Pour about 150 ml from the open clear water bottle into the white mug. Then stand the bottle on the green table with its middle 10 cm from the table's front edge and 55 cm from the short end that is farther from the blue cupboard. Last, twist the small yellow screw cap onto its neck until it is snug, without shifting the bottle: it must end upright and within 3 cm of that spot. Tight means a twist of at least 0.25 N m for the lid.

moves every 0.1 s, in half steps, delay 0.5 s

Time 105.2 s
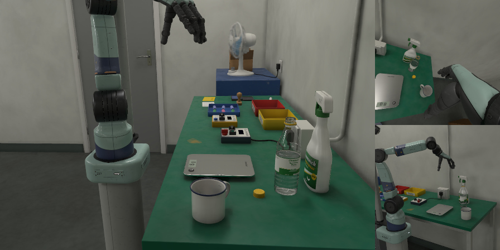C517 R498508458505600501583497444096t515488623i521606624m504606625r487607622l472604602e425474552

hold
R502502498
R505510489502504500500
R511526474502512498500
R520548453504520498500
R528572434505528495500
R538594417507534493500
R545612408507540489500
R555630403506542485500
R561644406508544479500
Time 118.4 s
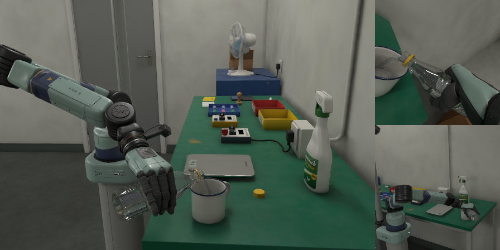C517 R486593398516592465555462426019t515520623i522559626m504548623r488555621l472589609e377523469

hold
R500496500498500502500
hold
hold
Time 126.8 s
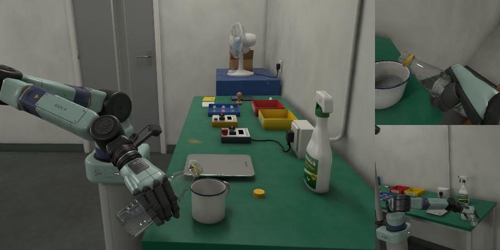C517 R489597400540590483545464418018t515520623i522558626m504548623r488555621l472589609e370535468

hold
hold
hold
hold
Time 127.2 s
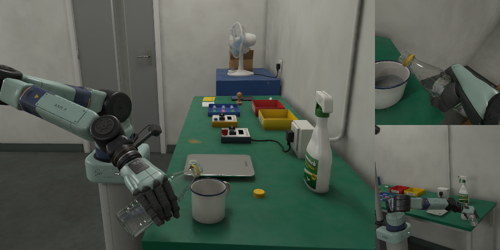C517 R489597400540590483545464418018t515520623i522558626m504548623r488555621l472589609e370535468

hold
hold
hold
hold
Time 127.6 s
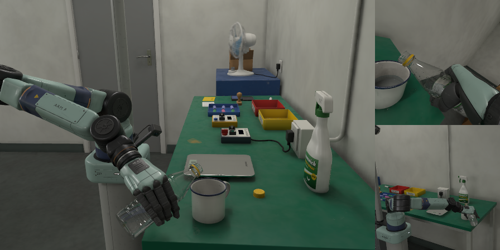C517 R489597400540590483545464418018t515520623i522558626m504548623r488555621l472589609e370535468

hold
hold
hold
hold
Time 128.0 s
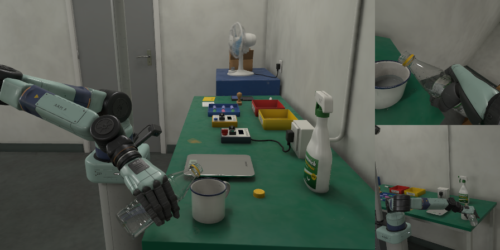C517 R489597400540590483545464418018t515520623i522558626m504548623r488555621l472589609e370535468

hold
hold
hold
hold
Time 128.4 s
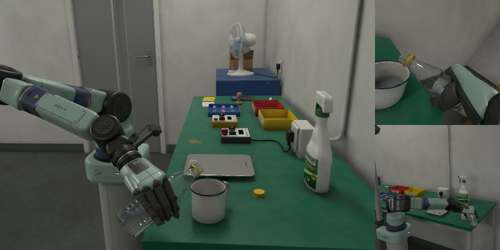C517 R489597400540590483545464418018t515520623i522558626m504548623r488555621l472589609e370535468

hold
hold
hold
hold
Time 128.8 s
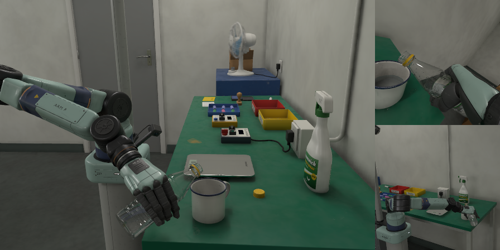C517 R489597400540590483545464418018t515520623i522558626m504548623r488555621l472589609e370535468

hold
hold
hold
hold
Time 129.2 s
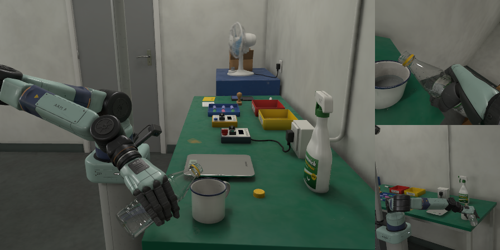C517 R489597400540590483545464418018t515520623i522558626m504548623r488555621l472589609e370535468

hold
hold
hold
hold
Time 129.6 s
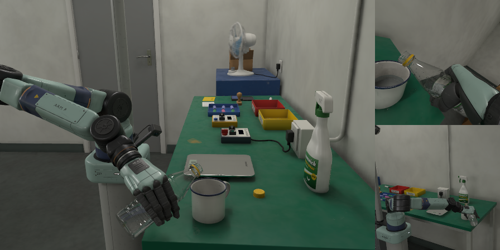C517 R489597400540590483545464418018t515520623i522558626m504548623r488555621l472589609e370535468

hold
hold
hold
hold
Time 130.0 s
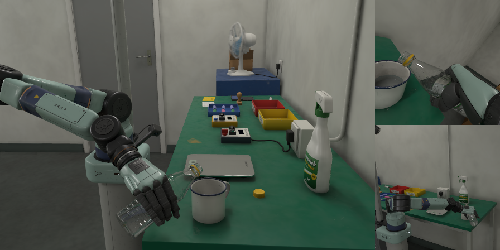C517 R489597400540590483545464418018t515520623i522558626m504548623r488555621l472589609e370535468

hold
hold
hold
hold
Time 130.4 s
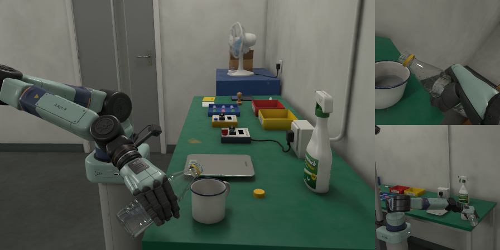C517 R489597400540590483545464418018t515520623i522558626m504548623r488555621l472589609e370535468

hold
hold
hold
hold
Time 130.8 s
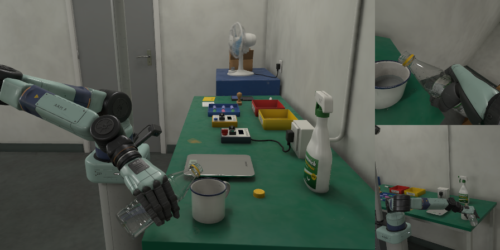C517 R489597400540590483545464418018t515520623i522558626m504548623r488555621l472589609e370535468

hold
hold
hold
hold
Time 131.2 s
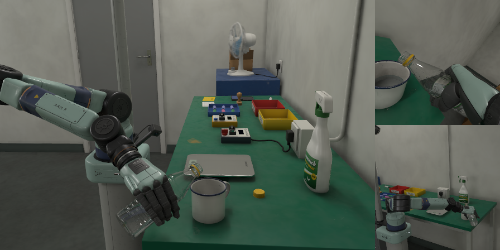C517 R489597400540590483545464418018t515520623i522558626m504548623r488555621l472589609e370535468

hold
hold
hold
hold
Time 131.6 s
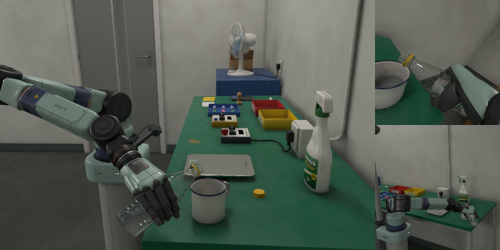C517 R489597400540590483545464418018t515520623i522558626m504548623r488555621l472589609e370535468

hold
hold
hold
hold
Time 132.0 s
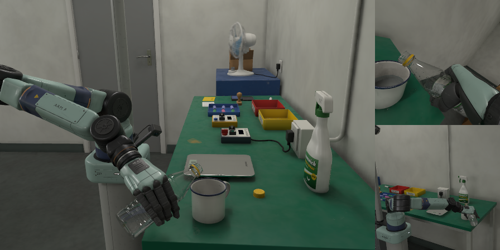C517 R489597400540590483545464418018t515520623i522558626m504548623r488555621l472589609e370535468

hold
R502492502505500493500
R502484502512498486500
R504474503519498476500
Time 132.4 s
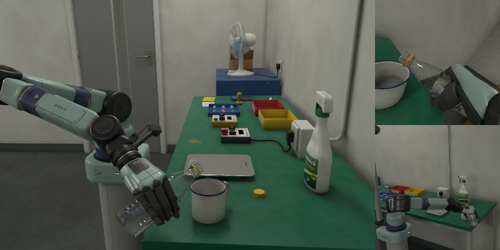C517 R489597400540590483545464418018t515520623i522558626m504548623r488555621l472589609e370535468

R505466505524498467500e500462520
R509464507524498467500
R511466507522496469500e541408523
R515466506523496471500e590356531
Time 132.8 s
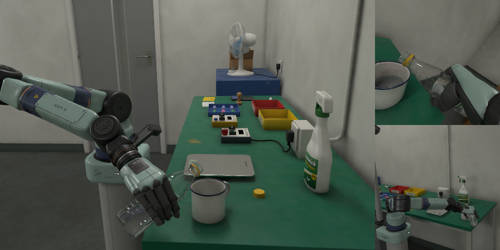C517 R489596401543589485544465417018t515520623i522558626m504548623r488555621l472589609e369534469

R521458509524494469500e623338535
R528446515528492466500e619364532
R539438521530488464500e593412521
R548436528532486466500e563452508
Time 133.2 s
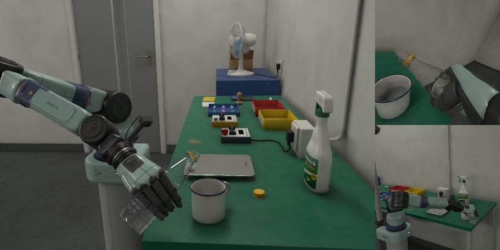C517 R491592402556582496540468414018t515520623i522558626m504548623r488555621l472589609e369530471

R558436531532484466500e546476498
R563434535534484466500
R570436542534484466500
R575438551532484466500
